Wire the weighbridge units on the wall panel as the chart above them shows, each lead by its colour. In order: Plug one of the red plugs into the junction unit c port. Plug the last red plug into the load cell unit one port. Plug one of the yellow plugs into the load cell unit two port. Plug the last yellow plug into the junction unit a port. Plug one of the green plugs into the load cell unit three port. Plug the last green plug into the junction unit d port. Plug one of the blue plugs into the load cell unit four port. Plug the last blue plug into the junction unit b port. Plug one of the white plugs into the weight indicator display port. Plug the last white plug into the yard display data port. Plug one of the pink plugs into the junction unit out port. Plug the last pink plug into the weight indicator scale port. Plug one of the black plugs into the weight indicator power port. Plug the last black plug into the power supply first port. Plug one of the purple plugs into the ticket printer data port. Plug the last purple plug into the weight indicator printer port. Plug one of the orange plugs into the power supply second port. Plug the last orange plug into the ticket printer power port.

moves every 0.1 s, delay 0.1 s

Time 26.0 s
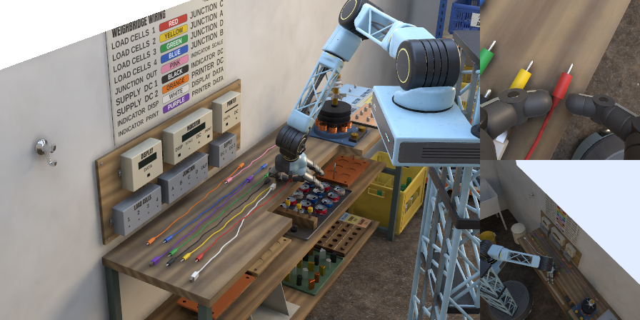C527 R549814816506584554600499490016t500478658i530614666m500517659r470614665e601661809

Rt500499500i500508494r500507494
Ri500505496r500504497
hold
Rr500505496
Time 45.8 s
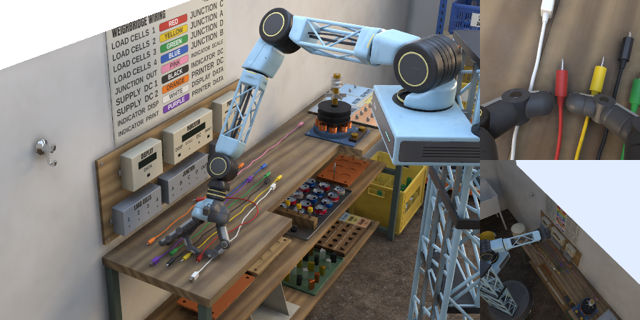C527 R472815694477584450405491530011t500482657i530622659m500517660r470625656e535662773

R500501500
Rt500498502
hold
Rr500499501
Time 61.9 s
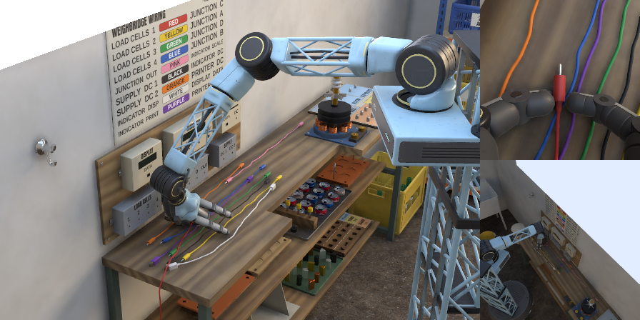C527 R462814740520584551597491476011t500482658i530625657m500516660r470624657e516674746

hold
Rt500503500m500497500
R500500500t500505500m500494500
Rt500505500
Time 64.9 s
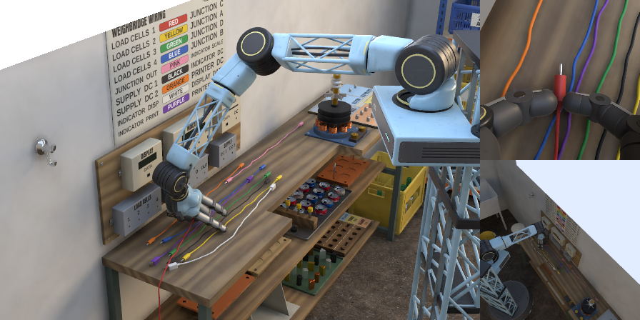C527 R463812742520584551597491477005t500485659i530598675m500513661r470608670e517671748

Rm500478486
Rt500514491m500479487
R504496505t500515490m500477485
R511489511
R519484520e513481523
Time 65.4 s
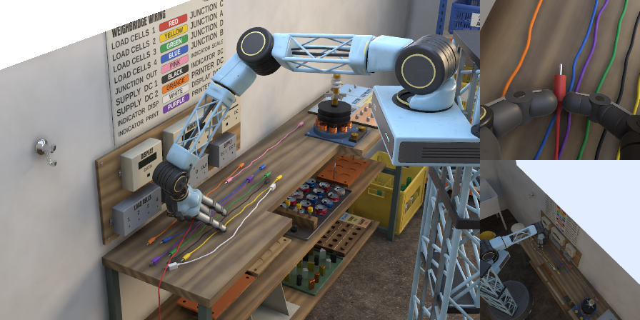C527 R463812742520584551597491477005t500485659i530598675m500513661r470608670e517670749

R527484526501498500500e515481526
R531487531502497499500
R533489533503496499500
R534489534503496499500
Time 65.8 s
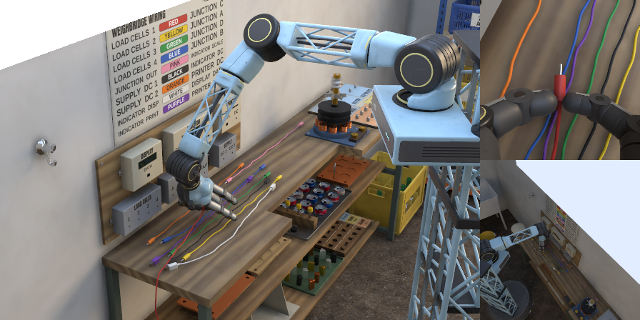C527 R473806752518583553597492479005t500485659i530598675m500513661r470608670e523662759

R535491534503497499500
R534492534502498499500
R534493534502499499500e522486524
R534493535
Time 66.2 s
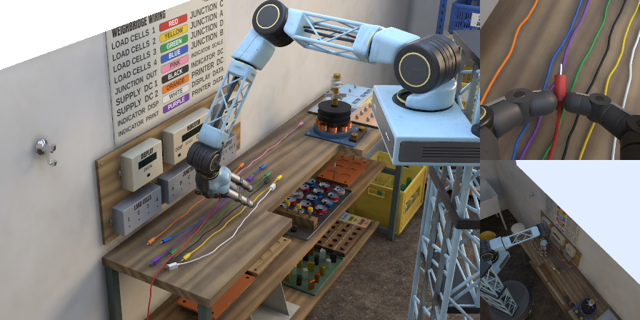C527 R487802766516581557598492484005t500485659i530598675m500513661r470608670e530653767

R534495535501499499500
R533495535
R534495534501499499500
R534495535
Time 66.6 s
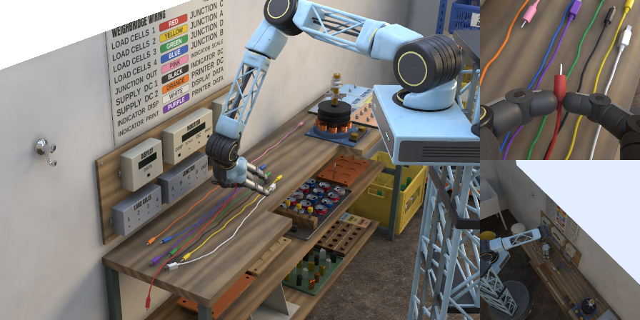C527 R500800780516580558599491485005t500485659i530598675m500513661r470608670e539648777

R534495535501500500500
R534495535501500500500e526489519
R535494536502499500500e528487519
R536495538e528488518
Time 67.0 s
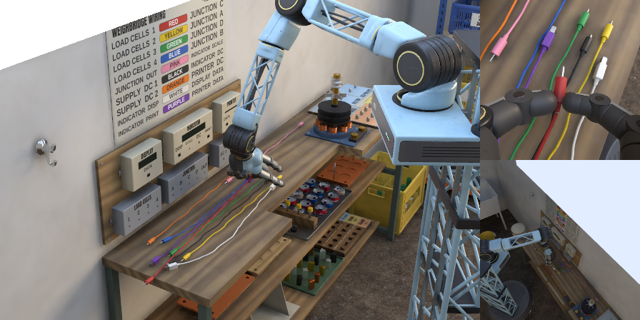C527 R513798794516579559599491486005t500484659i530598675m500512661r470608670e548642784

R535495535501499500500e527489516
R533494534
R534495534501499499500
R534495535501499500500
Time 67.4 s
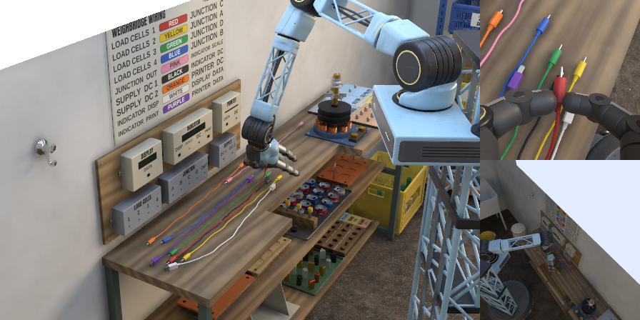C527 R528796809515578561599491487005t500484659i530598675m500512661r470608670e560638791

R534495535
R533495535501499500500
R534495534
R530495530501499500500e526493510
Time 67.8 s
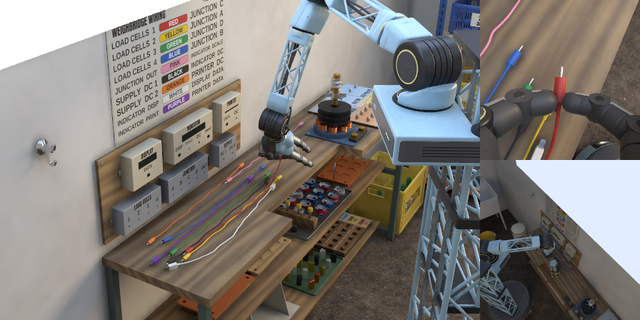C527 R541794823514577562599491488005t500484659i530598675m500512661r470608670e570633796

R525496524501500500500e523495509
R516498515501500500500t500516489
R506499507
hold
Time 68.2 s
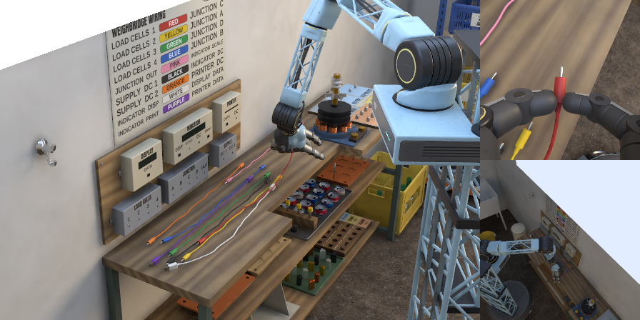C527 R552792834514577563599491489005t500484659i530598675m500512661r470608670e579631800

hold
hold
R493500492500497499500
R484499483500493499500
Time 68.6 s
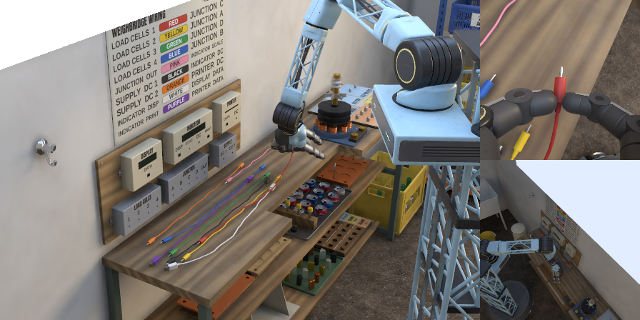C527 R552792834514576563599491489005t500484659i530598675m500512661r470608670e579631800

R473499471500489498500
R468499465500486498500
R464500461499485498500
R464499461499484498500
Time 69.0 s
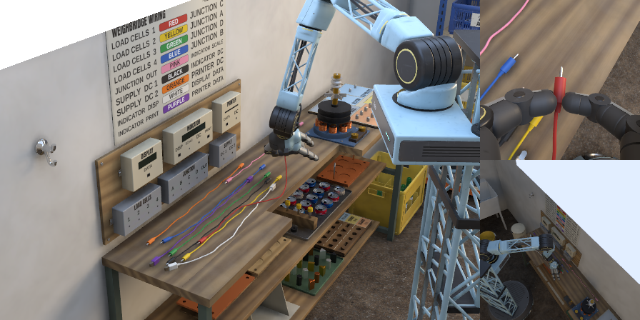C527 R542792824507576564599489502005t500484659i530598675m500512661r470608670e572631796

R463499461499484498500e476501487
R463499460499484498500e477501487
R463500460499484498500
R463499461499484497500
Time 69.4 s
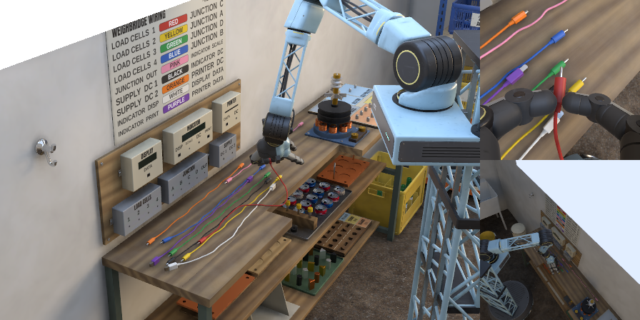C527 R527792808495577564596486524005t500484659i530598675m500512661r470608670e561631791

R463500461499484497500
R463499461499484498500
R464500460499484498500
R463499460499485498500e477500482
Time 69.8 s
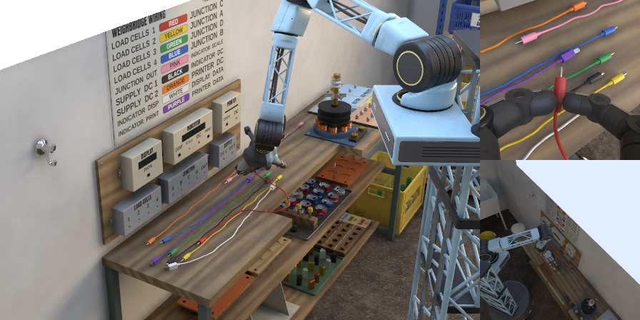C527 R512792792484578560587483545005t500484659i530598675m500512661r470608670e550631783

R463499461499485498500
R463499462499484498500
R463500462499484498500
R463499461499484498500
